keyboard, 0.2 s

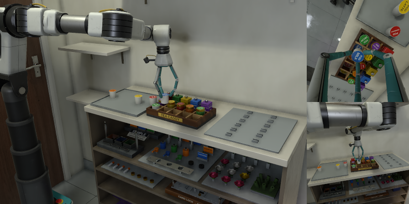R 33 482 1359, 0 100 0, 62 0 79, 40, tips 0 -27 199, 23 13 200, -22 13 199. Base. Camera 604, -2 36 93, 100 4 0

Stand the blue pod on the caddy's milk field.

> a1 f26 x15
